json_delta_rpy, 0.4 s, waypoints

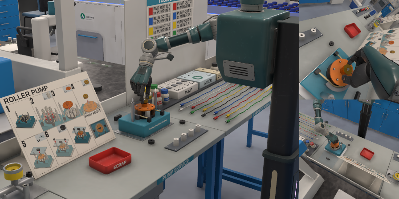R 544 -93 135, -1 -2 -100, -23 97 -1, 20, tips 15 22 124, 15 70 124, 6 45 63, -10 43 56, -22 42 51. Base. Camera -528 1342 768, 56 -76 -33, -81 -59 0

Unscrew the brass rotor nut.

{"arm": {"position": {"x": -0.3, "y": 0.1, "z": 0.3}, "rotation": {"roll": 0.2, "pitch": -0.5, "yaw": -37.5}, "thumb": {"thumb_x": 0.1, "thumb_y": -0.8, "thumb_z": 0.5}, "index": {"index_x": 0.0, "index_y": 2.0, "index_z": 1.0}, "middle": {"middle_x": 0.0, "middle_y": -0.7, "middle_z": 6.6}, "ring": {"ring_x": 0.0, "ring_y": -1.7, "ring_z": 5.6}, "little": {"little_x": 1.1, "little_y": -2.0, "little_z": 7.4}}, "base": {"forward": 0.0, "left": -0.1, "turn_left": 0.0}}
